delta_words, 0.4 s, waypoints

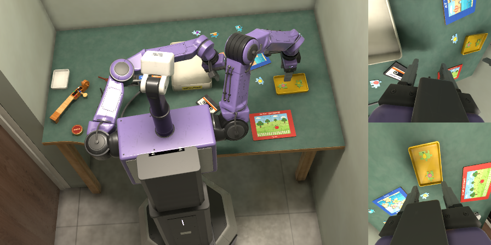R 304 1600 1113, 0 100 0, 8 0 -100, 59. L 41 1601 1110, 40 91 -6, 90 -41 -14, 56. Base. Camera 2469, -7 87 48, 100 8 0

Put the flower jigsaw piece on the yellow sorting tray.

R up 43 tipleft 1 open 11 L right 0 B500500500
